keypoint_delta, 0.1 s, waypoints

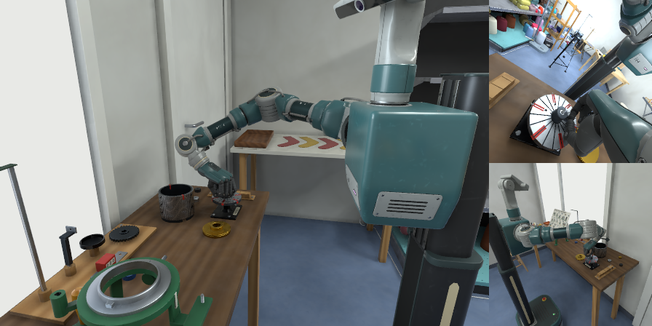R -69 407 900, 11 99 -3, 95 -11 -31, 0, tips 18 40 106, 19 53 108, 7 44 66, -10 42 59, -22 41 54. Base. Camera 469, 0 29 96, 100 0 0

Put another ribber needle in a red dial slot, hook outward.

R500503500496500501504499499t500502499i500498499m500500501r500499501l501500501 B499500500
